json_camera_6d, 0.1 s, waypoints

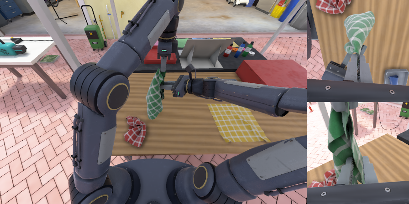R 52 -87 579, -81 -13 58, 50 -68 54, 17. L 43 -149 496, 0 62 78, 12 -78 62, 2. Base. Head 0 52. Camera 693, 0 -62 -78
{"right": {"position": [0.052, -0.087, 0.579], "rotation": [-0.325, -0.719, -0.614, 0.495, -0.683, 0.537], "gripper": 0.017}, "left": {"position": [0.043, -0.149, 0.496], "rotation": [-0.993, -0.093, 0.069, 0.116, -0.775, 0.621], "gripper": 0.002}, "base": [0.000, 0.000, 0.000], "head": [-0.001, 0.900]}

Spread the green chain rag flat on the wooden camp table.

{"right": {"position": [0.052, -0.086, 0.581], "rotation": [-0.325, -0.720, -0.613, 0.499, -0.681, 0.536], "gripper": 0.017}, "left": {"position": [0.044, -0.150, 0.496], "rotation": [-0.993, -0.093, 0.069, 0.116, -0.777, 0.619], "gripper": 0.000}, "base": [0.000, 0.001, 0.000], "head": [0.005, 0.898]}
